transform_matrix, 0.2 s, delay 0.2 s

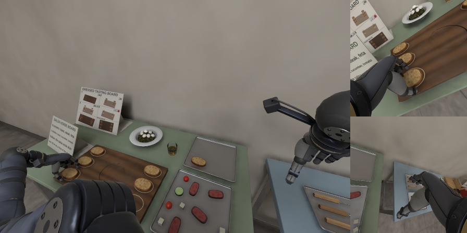R 505 58 328, 0 0 -100, 100 0 0, 96, tips 15 -12 123, 21 106 124, 4 106 125, -13 107 122, -28 104 102. L -16 743 40, 6 -13 -99, -87 -48 0, 42, tips 15 -7 125, 15 -85 126, 6 -44 68, -10 -40 60, -22 -40 53. Base. Camera 107 70 619, 54 67 -51, 78 -63 0
right matrix: 0.000 1.000 -0.002 0.505 1.000 0.000 -0.001 0.058 -0.001 -0.002 -1.000 0.328; gripper: 0.096; thumb: 0.015 -0.012 0.123; index: 0.021 0.106 0.124; middle: 0.004 0.106 0.125; ring: -0.013 0.107 0.122; little: -0.028 0.104 0.102
left matrix: 0.480 -0.875 0.064 -0.016 -0.866 -0.485 -0.126 0.743 0.141 0.005 -0.990 0.040; gripper: 0.042; thumb: 0.015 -0.007 0.125; index: 0.015 -0.085 0.126; middle: 0.006 -0.044 0.068; ring: -0.010 -0.040 0.060; little: -0.022 -0.040 0.053
base: 0.000 0.000 0.000

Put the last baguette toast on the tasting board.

left matrix: 0.481 -0.875 0.064 -0.003 -0.866 -0.485 -0.126 0.736 0.141 0.005 -0.990 0.062; gripper: 0.043; index: 0.015 -0.087 0.126; middle: 0.006 -0.043 0.074; ring: -0.010 -0.040 0.064; little: -0.021 -0.040 0.059
